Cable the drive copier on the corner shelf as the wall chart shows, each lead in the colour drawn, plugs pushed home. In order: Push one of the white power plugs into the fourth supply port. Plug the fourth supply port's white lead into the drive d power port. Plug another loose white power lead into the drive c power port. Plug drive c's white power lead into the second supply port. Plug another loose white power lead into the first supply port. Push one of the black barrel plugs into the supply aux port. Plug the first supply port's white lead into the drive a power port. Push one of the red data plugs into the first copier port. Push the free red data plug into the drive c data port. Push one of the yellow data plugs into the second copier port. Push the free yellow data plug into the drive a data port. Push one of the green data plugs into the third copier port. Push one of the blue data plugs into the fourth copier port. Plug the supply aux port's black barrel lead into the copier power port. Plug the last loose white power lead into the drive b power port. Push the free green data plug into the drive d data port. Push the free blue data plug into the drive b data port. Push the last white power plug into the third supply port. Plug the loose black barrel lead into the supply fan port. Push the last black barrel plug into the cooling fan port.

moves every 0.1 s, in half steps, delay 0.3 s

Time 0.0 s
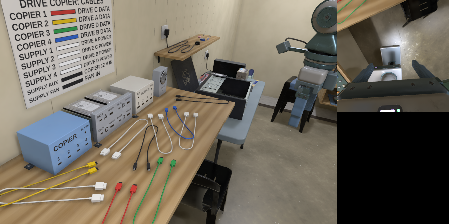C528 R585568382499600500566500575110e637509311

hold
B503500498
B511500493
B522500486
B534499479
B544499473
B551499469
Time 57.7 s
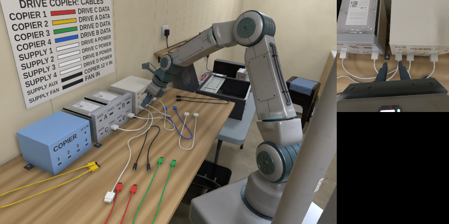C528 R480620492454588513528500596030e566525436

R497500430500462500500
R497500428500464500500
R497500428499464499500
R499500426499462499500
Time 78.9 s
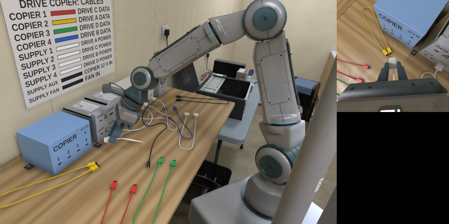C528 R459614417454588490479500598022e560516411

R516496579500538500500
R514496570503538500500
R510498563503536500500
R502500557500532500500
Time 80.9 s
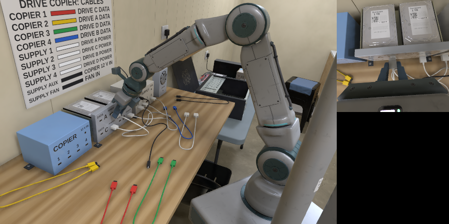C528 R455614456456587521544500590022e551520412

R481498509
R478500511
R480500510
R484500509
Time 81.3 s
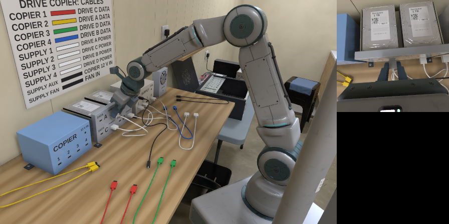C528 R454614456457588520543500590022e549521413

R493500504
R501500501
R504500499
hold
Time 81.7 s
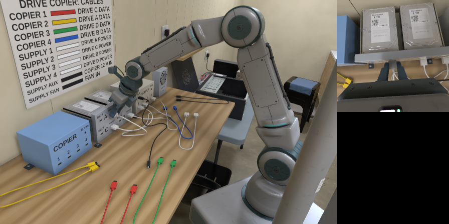C528 R453614457457588521544500590022e549521413

R504498499
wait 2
R504498499500500500510
R504498499500500500508
hold
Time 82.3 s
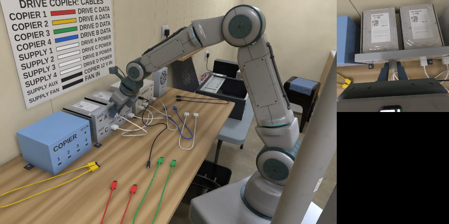C528 R453615457456587521544500590022e549520412

hold
R506490498499502499500
R519466491499506499500
R525458477500514500500
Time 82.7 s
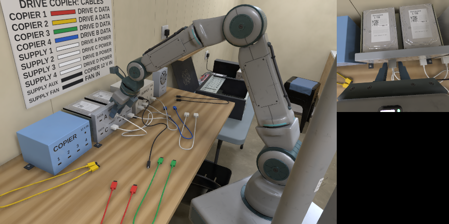C528 R454614457455587521544500590030e550520412

R523470456500520500500
R513490443500526500500
R509502438501534499500
R510510430501538499500
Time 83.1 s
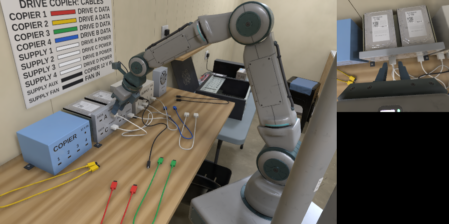C528 R458608453457587524550501586030e554517405

R509516420500538500500
R510518414500538500500
R510518411500538500500
R508518410499540499500
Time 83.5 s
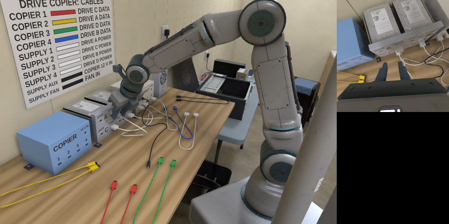C528 R460608441464587533567500574030e554515397

R510520411499540499500
R510520411500538500500
R510518409500538500500
R511518413500538500500
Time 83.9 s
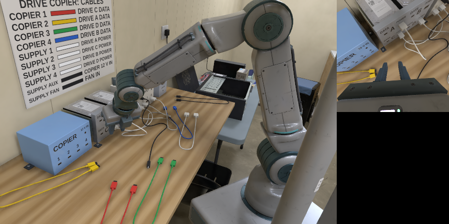C528 R462612422475588541585500552030e551516387

R509518420499538501500
R508516431499536501500
R508514445499534499500
R506520455499528499500
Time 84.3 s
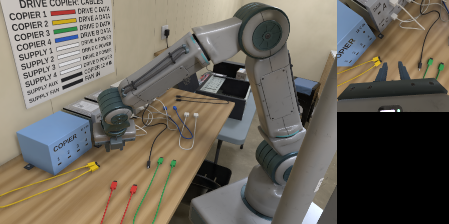C528 R464617402488588547597500525030e546518379

R504532456500522500500
R505530466500512500500
R504516483
R501504499499502501500
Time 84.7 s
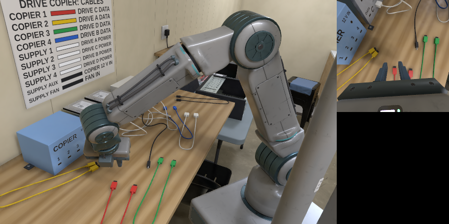C528 R466620389500588547600500501030e540522373

hold
hold
R500516497500500500496
R500534497
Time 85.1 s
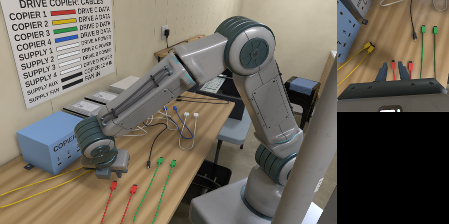C528 R467625385502588547600500495030e537524371

R500540497
R499536499499502499500
R501530499
R500526500
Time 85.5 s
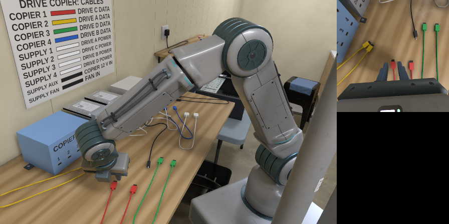C528 R466629384502588547600500494026e534526370

R500514500
hold
hold
R501502499
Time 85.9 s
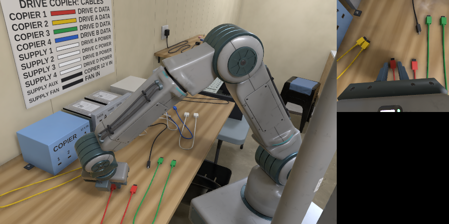C528 R466635384503588547600500493026e532528369

R500502494
hold
hold
hold
R500502497500498500474
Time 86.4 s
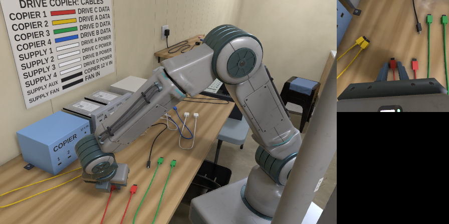C528 R466635384503588547600500493026e532528368

hold
hold
hold
R501490499500498500500
R501470499500494500500
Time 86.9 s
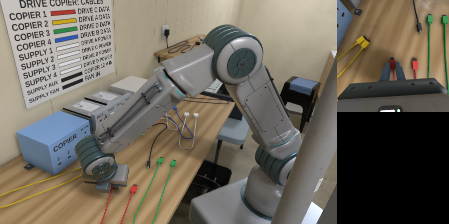C528 R466635384503588547600500494015e532528368

R496452501500484500500
R490446504500472500500
R481454506500464500500
R471466510500462500500
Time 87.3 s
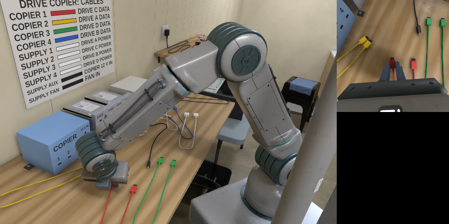C528 R466630383500588547600500500015e535526369

R464478513500462500500
R459486515500462500500
R455492516500460500500
R449498518500460500500
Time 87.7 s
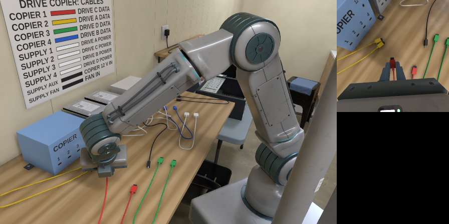C528 R461622385489588546597500524015e540522372

R445500519500462500500
R445500519500462500500
R451502517501462501500
R458504513500462503500
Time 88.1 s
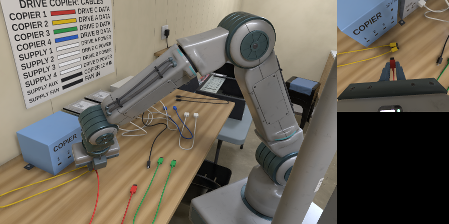C528 R451621388476588541586500551015e539522376

R460508512499462501500
R455514516500462500500
R455524516500464500500
R458534513500466500500
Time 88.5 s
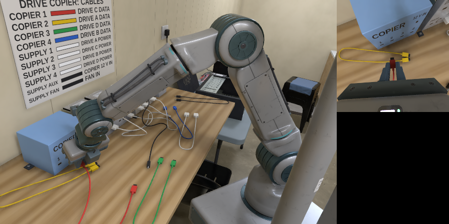C528 R440622392465588533568500573015e536524381

R471530510499474501500
R488516505499486501500
hold
hold
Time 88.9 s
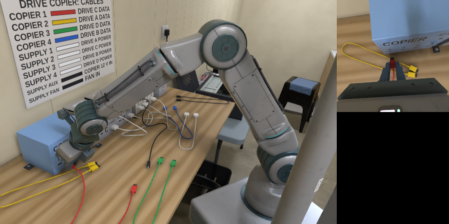C528 R431628395458588523547500588015e530527387

hold
hold
R493500504497500497500
R486500505496498496500
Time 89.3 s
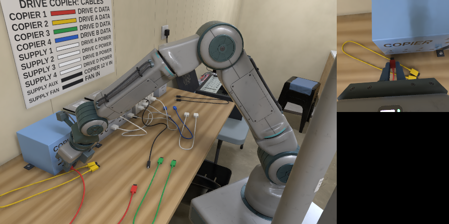C528 R430629395456588520543500590015e529528389

R483502507
R486502505
R488500505
R487500506
